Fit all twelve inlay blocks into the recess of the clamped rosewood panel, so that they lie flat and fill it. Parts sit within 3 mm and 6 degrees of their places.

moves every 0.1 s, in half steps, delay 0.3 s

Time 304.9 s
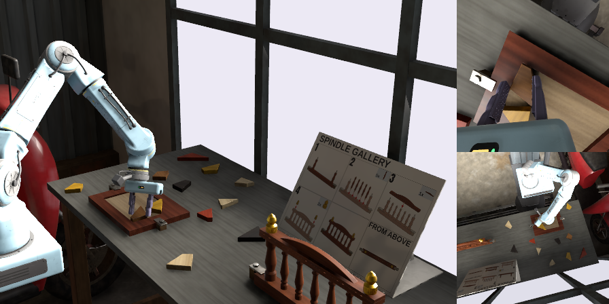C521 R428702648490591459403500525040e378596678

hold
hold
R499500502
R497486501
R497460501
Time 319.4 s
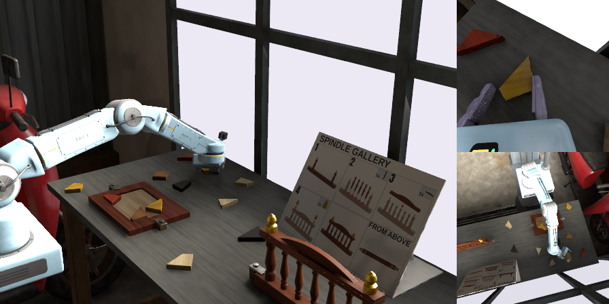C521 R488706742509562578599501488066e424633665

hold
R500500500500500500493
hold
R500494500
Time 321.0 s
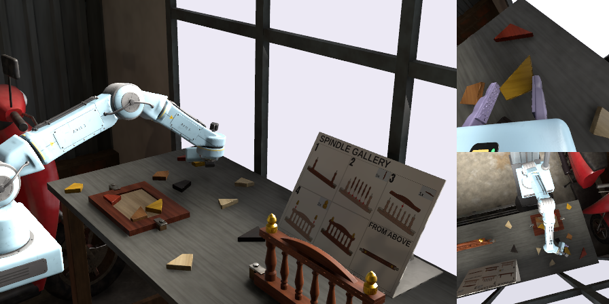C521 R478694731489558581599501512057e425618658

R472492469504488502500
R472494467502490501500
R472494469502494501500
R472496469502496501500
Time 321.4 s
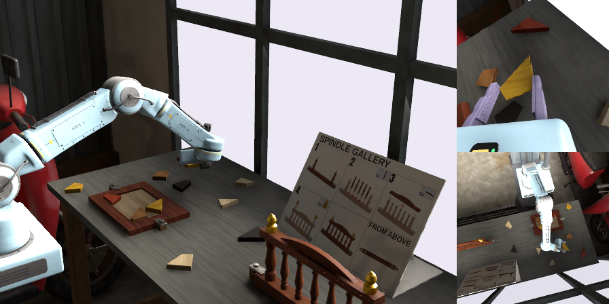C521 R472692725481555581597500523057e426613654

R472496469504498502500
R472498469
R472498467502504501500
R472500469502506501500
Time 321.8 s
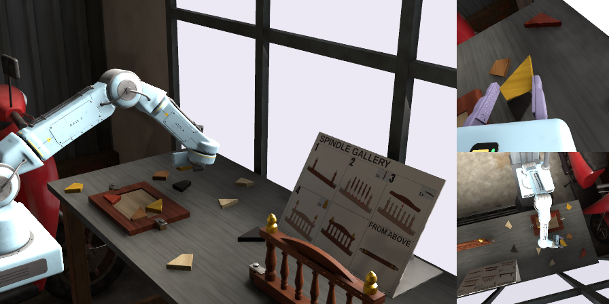C521 R466691718478553582597500526057e425607651

R472500469502508501500
R472502469502512501500
R472500467499516502500
R472500469499516502500
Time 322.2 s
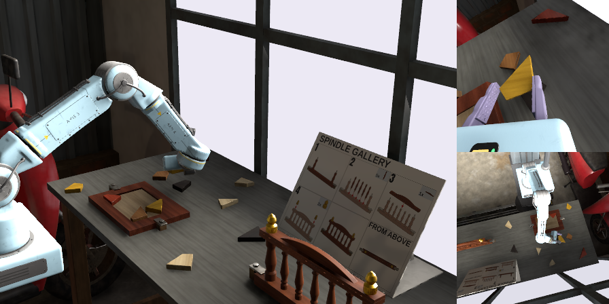C521 R460691711481552583598500522057e423601648

R472500469500518500500
R473500470502522501500
R472500469500526500500
R472500469500528500500
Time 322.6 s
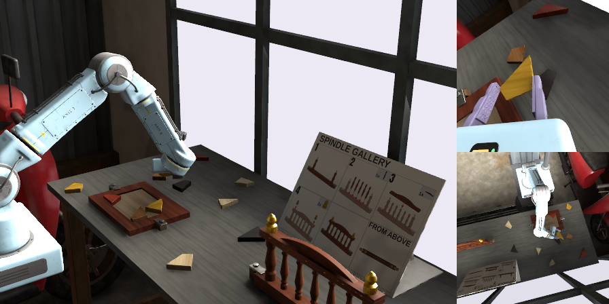C521 R454691705490552585599501511057e420596646

R472500469500532500500
R472502469500534500500
R472500469499538502500
R473500470497540501500
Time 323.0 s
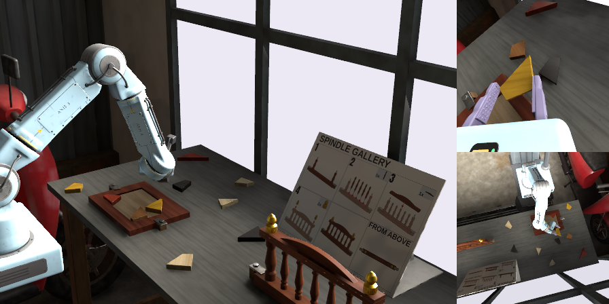C521 R447691698510551585599501488057e415588644

R473500470497544501500
R472502467498546499500
R472502467498550499500
R474500468499552502500
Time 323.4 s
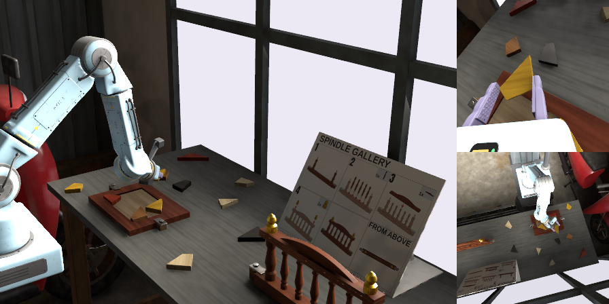C521 R441691691534553578591501459057e409584647

R473502470499554502500
R472506469497556501500
R472508469497560503500
R472508469498562504500
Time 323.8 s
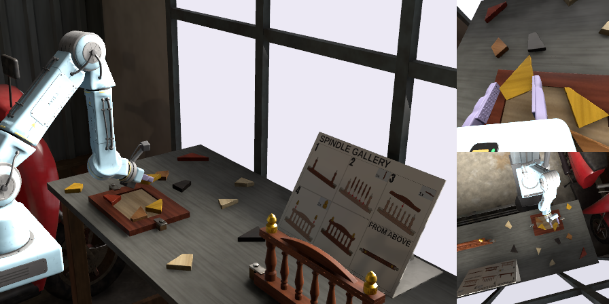C521 R436691684560554559570501428057e399582654

R472508469498566504500
R472508469498566504500
R473508470498564504500
R475508472501564503500
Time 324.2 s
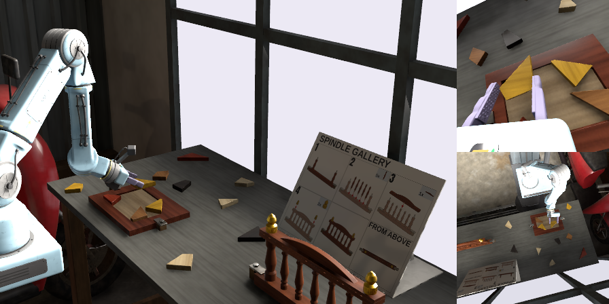C521 R429693676579556525531500405057e383583664

R476506475501562503500
R476506475500562504500
R474508474500564504500e500508506
R476508475503564503500e540510497
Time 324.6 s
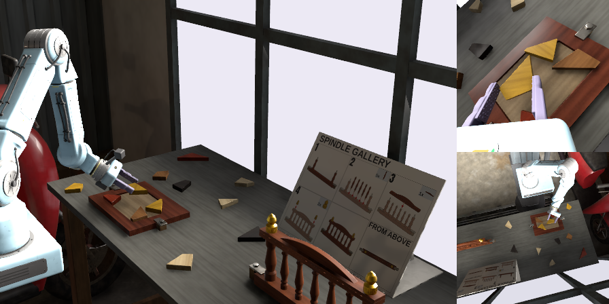C521 R424694669581558487485499401057e371584670

R478508474503564503500e559510492
R478506474503564503500e558512491
R479508478501558503500e556514490
R486504486501540503500e545512490
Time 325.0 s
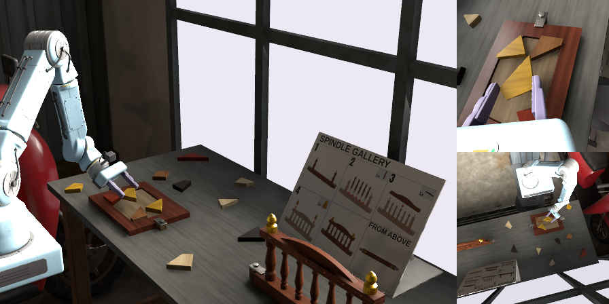C521 R418695663565560453442500419057e376585670

R494502493502524501500e532506491
hold
R502502501500504500500
hold
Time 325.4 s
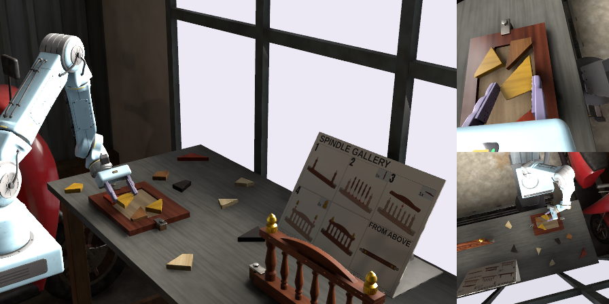C521 R414696660547561436419499441057e385587668

hold
hold
hold
hold
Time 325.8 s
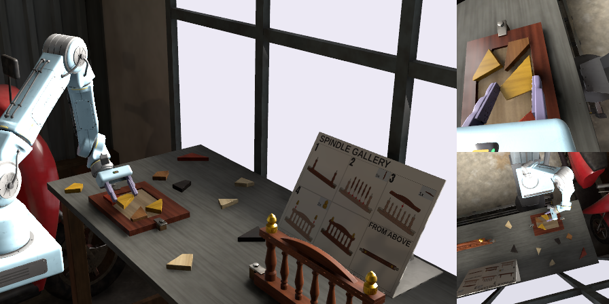C521 R415696660545561435418499442057e386588668

R515498480e526498485
R530498463e551496469
R529500466500500500500e549500470
R516502481e533504483
R506504491e520506493
R502510494e519510497
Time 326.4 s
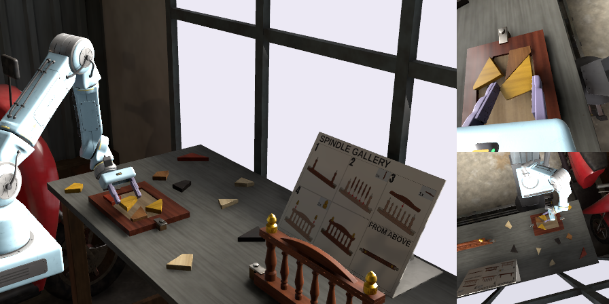C521 R419696654545561435418499442057e393587663

R501522498e523522503
R500530500e524530510
R501522498
R500508494
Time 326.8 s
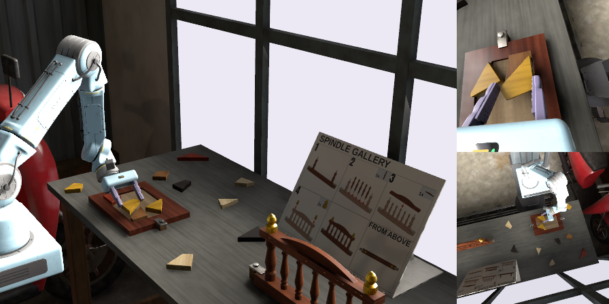C521 R420699653546561435419499442057e398590662

R501502492
hold
R500502494498502499500
hold
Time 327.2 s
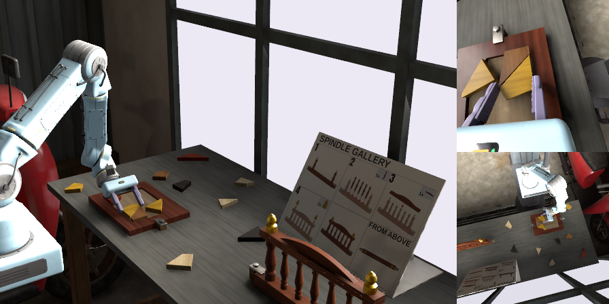C521 R420702653546561436419500441057e400592663

hold
R500500500500500500500
hold
hold
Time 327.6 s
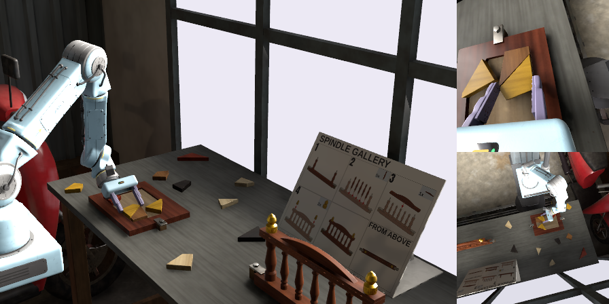C521 R420702653547561436419500441057e400592663

hold
R501500498500500500510
R501500498500500500506
hold
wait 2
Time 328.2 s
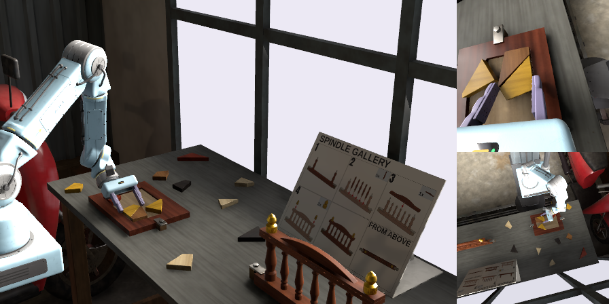C521 R420702652547561436419501441067e400592663

R499500497499502502500
R498498495
R500476496
R501452498498500499496
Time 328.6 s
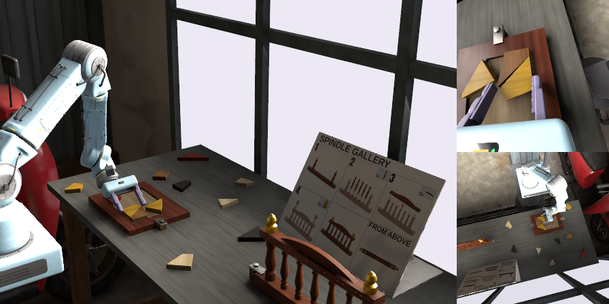C521 R420702652546561435419500442063e400592663

R513456510498484499500
R530478523497462497500
R545490533496444494500
R553492541496432494500
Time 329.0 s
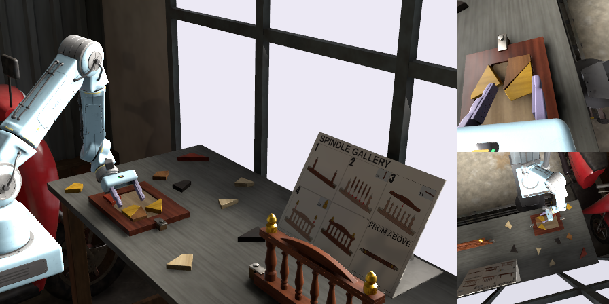C521 R421695652549560437421499438059e398586659

R559492546496428494500
R559492546497430492500
R560492544499434493500e536498469
R560492544500438494500e544498460
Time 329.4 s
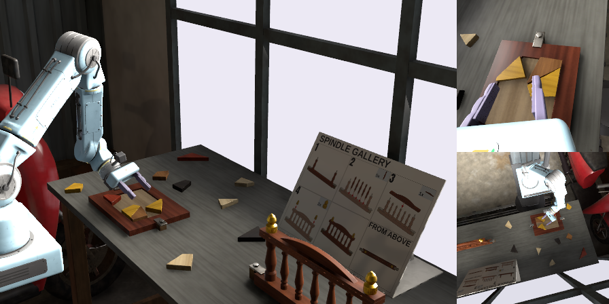C521 R432693660575557465458499409059e398585658

R560494544500444496500e547502459
R557496545500450496500e547506459
R560498544502458496500e540508465
R560500544501464498500e517504485
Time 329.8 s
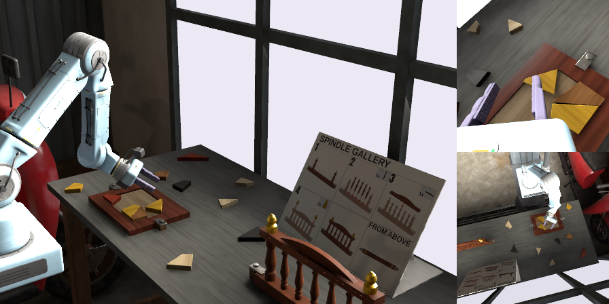C521 R444691670585553501501499400059e406585650

R558500543501472498500e494502510
R556500542500478500500e484504524
R558500543499486502500e479508530
R558500543e476512538
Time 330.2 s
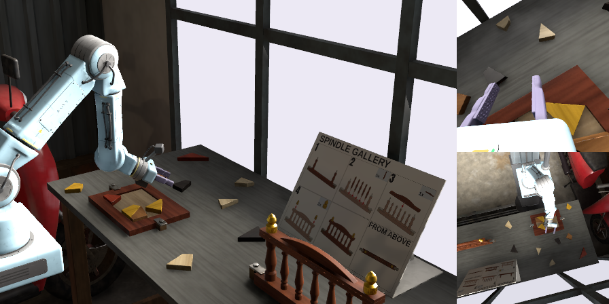C521 R457691679583552523528499404059e410586647

R556500542501502503500e470518548
R556500542500508504500e463524558
R556504542498514506500e450538575
R557510540498520506500e438556589
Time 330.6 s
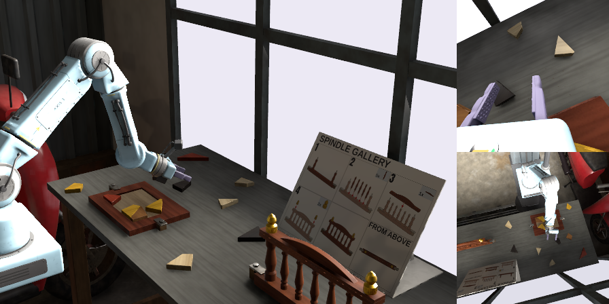C521 R470691688580553527532499405059e405589656

R550510537498524506500e432570593
R543510533498524506500e432582589
R538510528500524504500e430600586
R533512524500524504500
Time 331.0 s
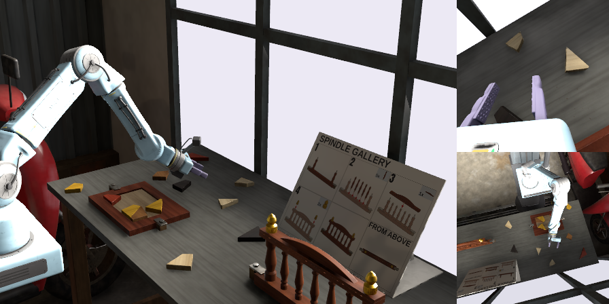C521 R482693696581556515519499402059e393600673

R531512524500524504500
R528510527500522504500e459636553
R528510527498522504500e481624531
R533512524498526504500e510616513
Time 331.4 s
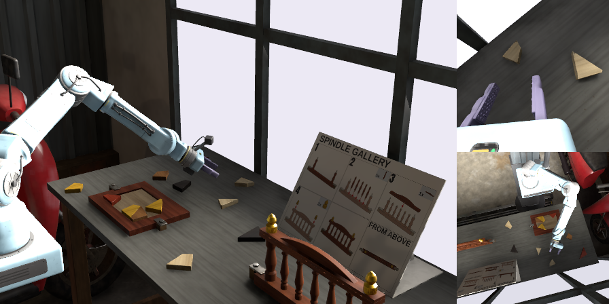C521 R491695702580559501502499400059e380624690

R536516523500530504500
R526514515500524504500
R514506508499512502500
R505502504500504500500
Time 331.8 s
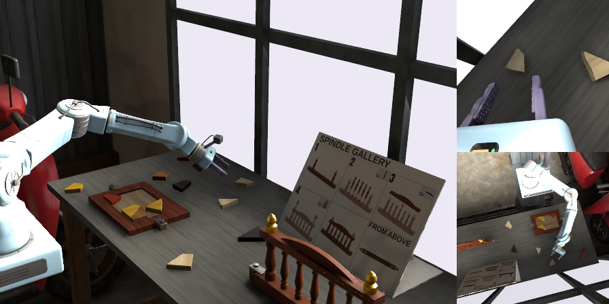C521 R498697707577562486483499401059e381649694

hold
hold
hold
hold
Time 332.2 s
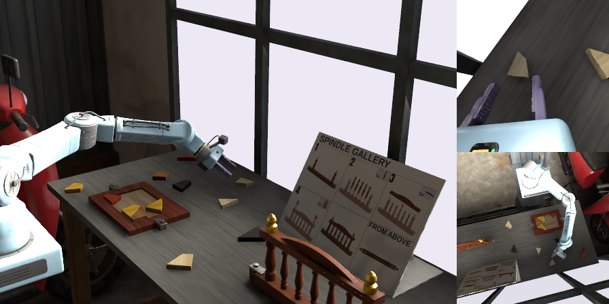C521 R500698709576562481477499403059e384653693

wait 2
R525516502501500498494
R548530504
R545532501
R522520500
R506512502
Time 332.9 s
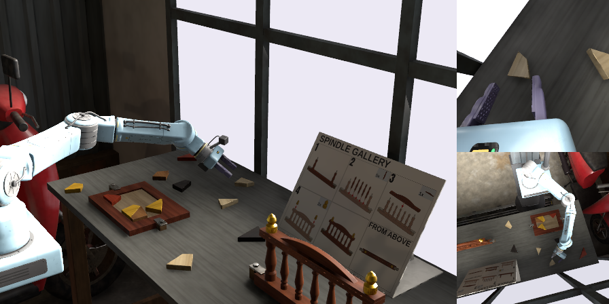C521 R503700709576562482477499403057e390656690

hold
R500502500
R500500500500500500487
hold
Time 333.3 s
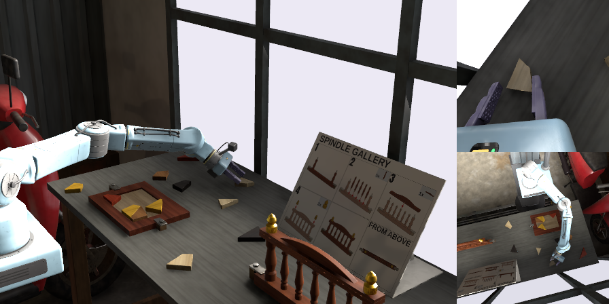C521 R507704709576562482477499403053e394659689

hold
hold
R500500500500500500493
hold
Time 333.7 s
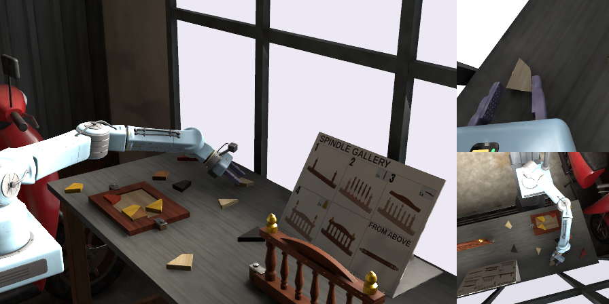C521 R507704709576562482477499403045e394659689

R500494500
R500466500
R498438499500498500500
R485446494501484498500e465440516
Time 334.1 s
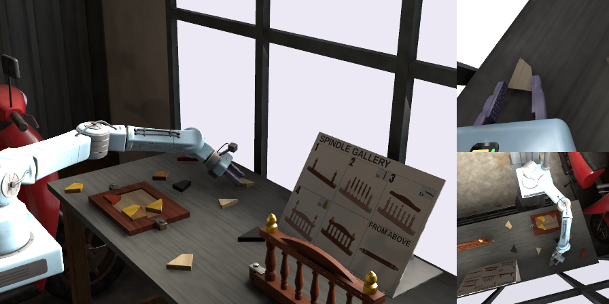C521 R507704709576562482477499403044e394659689

R470474488502468496500e444426521
R465492486500466494500e454414512
R473496482500472496500e483402493
R478496485499476497500e515388474
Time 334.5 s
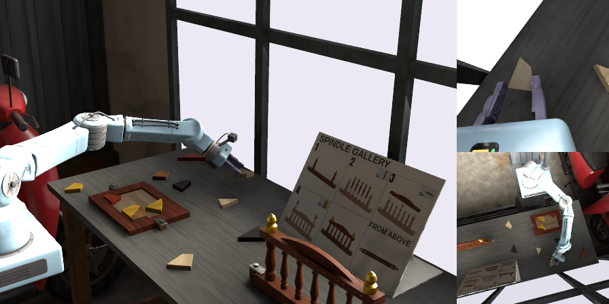C521 R505695708578561488485500401044e387646692

R477494487501478498500
R478492491501478498500
R478492491502476496500
R474494489502472496500e555416434
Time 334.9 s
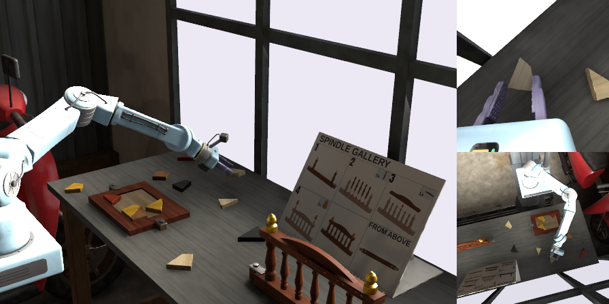C521 R499694705581559505506499400044e388623687

R467492485502464496500e554422425
R458492481502456496500e557428417
R453492477503450497500
R443494470503440497500
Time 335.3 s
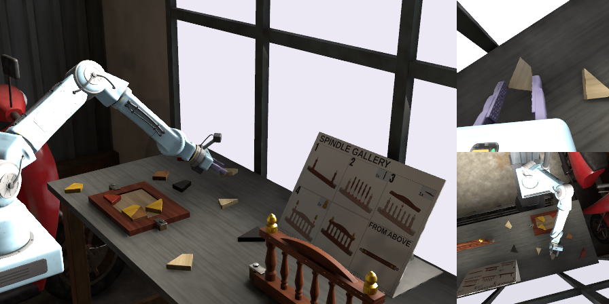C521 R493693703580557521526499403044e399604672

R434498465503432497500
R431500463503430497500
R432502466503432499500
R434504465502432501500
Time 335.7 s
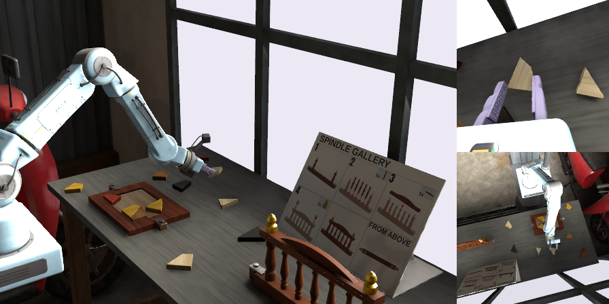C521 R483691699569554547557499418044e409594657

R437506464499434502500e525500460
R435506463497432501500e515504480
R429506463496428500500e517506479
R429508456495426502500e519508480
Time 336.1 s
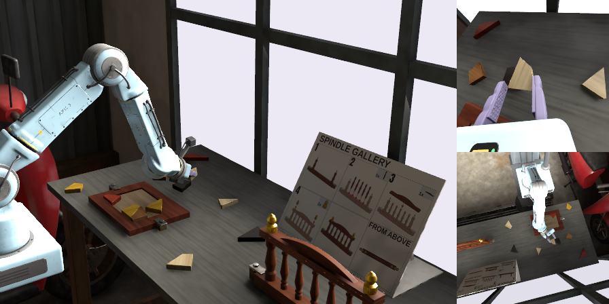C521 R466691691533551579592499462044e420589637

R429510456493426501500
R429512458491426501500
R427514457490424498500
R427518457491424496500
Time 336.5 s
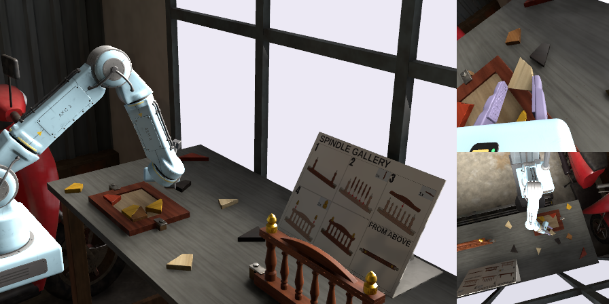C521 R450691684488553584599500515044e423590634

R428520460491426496500
R434520460491430494500
R443518466492440493500
R457514474493454495500
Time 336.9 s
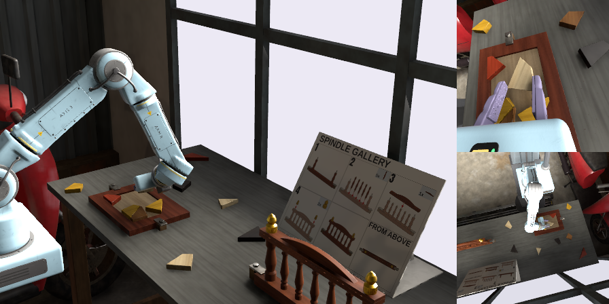C521 R433693676446557562576500565044e422592638

R476510484494474498500
R493508491496488498500
hold
R500502500
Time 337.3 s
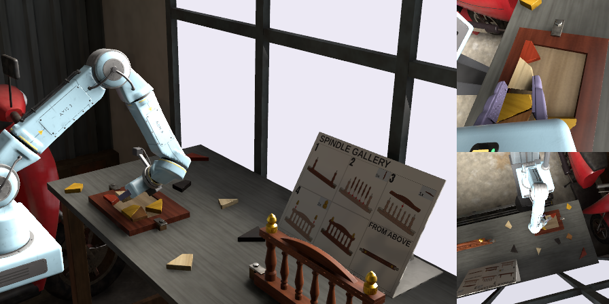C521 R421695670428561535544500590044e419592644

hold
hold
hold
R500500500500498500500
hold
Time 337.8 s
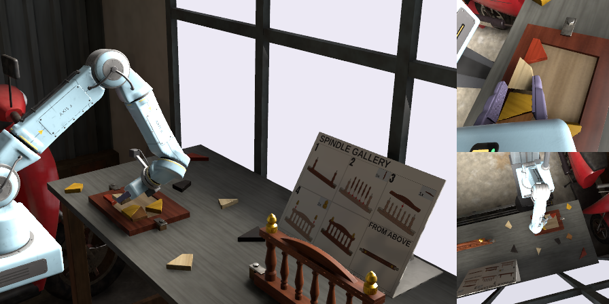C521 R420696669428561532541501591044e419593645

hold
R503502493500502500500
R503504486501504498500
R503506488
R502510496
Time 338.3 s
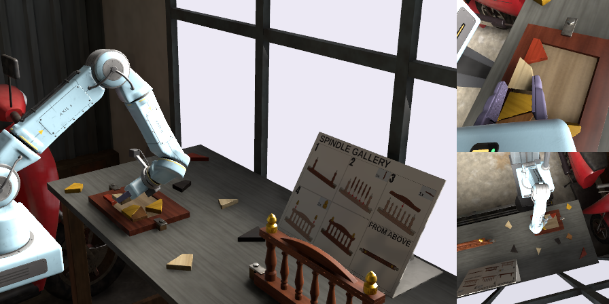C521 R420696669428561531541501591044e419593645

R502520501
R501524498
R502518496
R503506493
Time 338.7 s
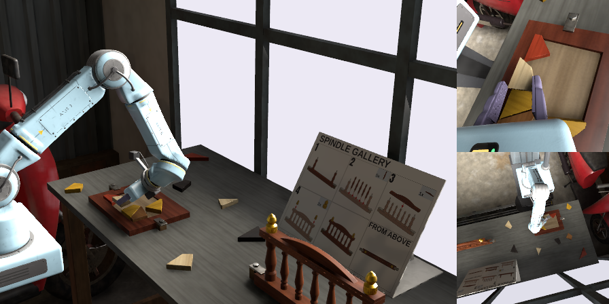C521 R421697667429562533542500591044e420593644

R502500494
R502500496e498502506
hold
hold
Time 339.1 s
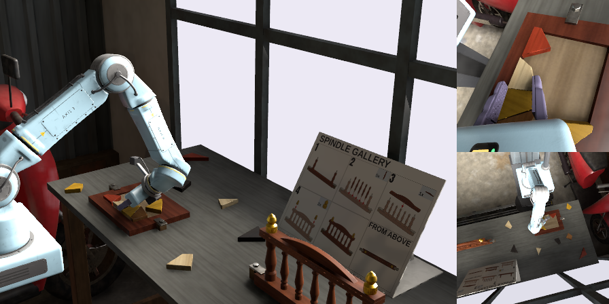C521 R421701666429562533542500591044e421596644

hold
R500500500500500500510
R500500500500500500506
hold
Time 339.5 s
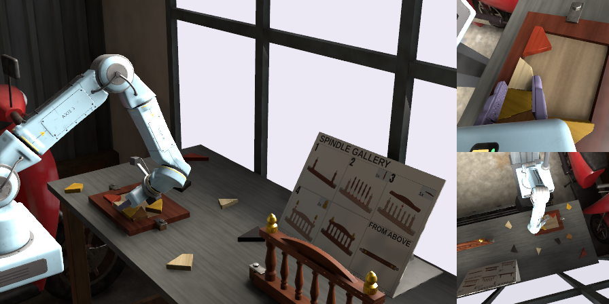C521 R421701666429562533542500591044e421596645

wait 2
R501498503
R501486503
R499464502
R507460516500510500460
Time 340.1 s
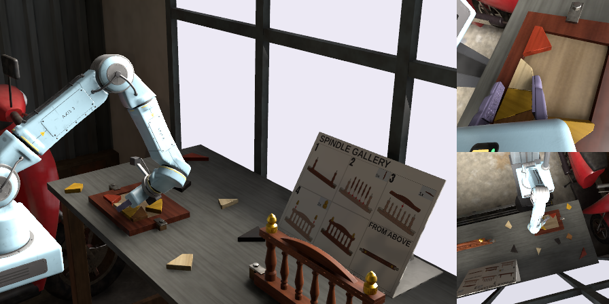C521 R421701666429562533542500591050e421596645

R522474546498530499460
R537488578498550499460
R546488599501564498460
R553488610501570498500
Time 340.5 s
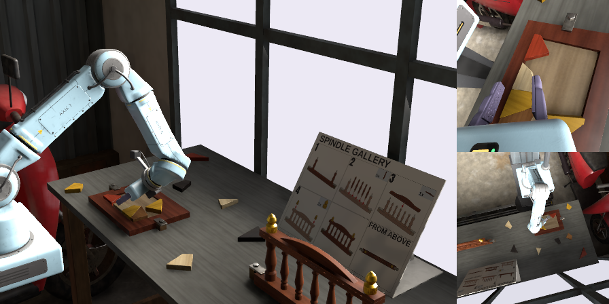C521 R423694669431562537548501588045e418591643

R557488614499576497500
R557492616499576497500
R556496613499574497500e466500540
R557498614498576499500e460506551
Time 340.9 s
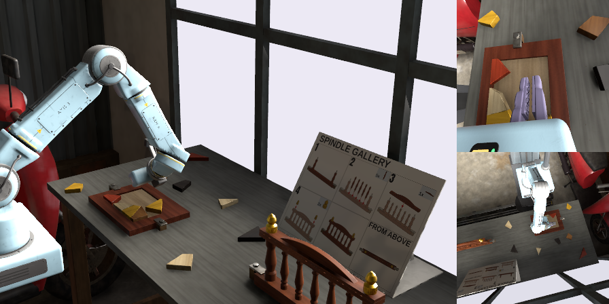C521 R433692690456563564583501556000e416589645

R556500611498576499500
R556500611498576499500
R556504611498576499500
R556510611498576499500
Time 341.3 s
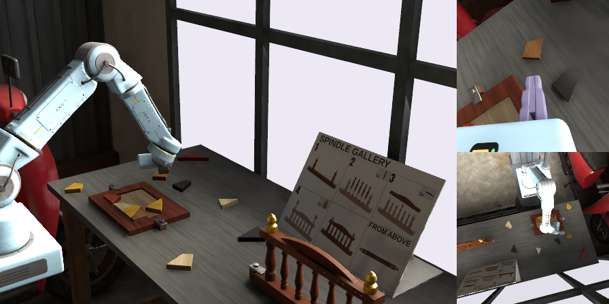C521 R446691714496565576600501504000e408590655

R554518612498576499500
R549522604497570501500
R539522589500562500500
R531518567500546500500
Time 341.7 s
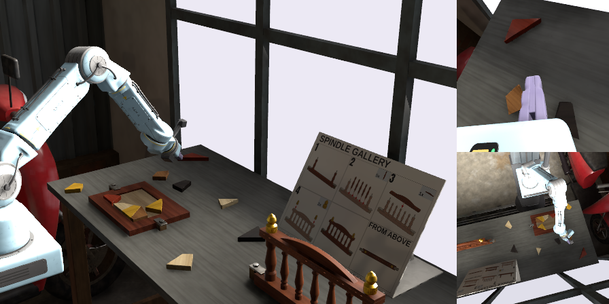C521 R459693738537567565587500451000e397601672

R515514543498528499500
R510506517501514498500
R501502507501504498500
hold
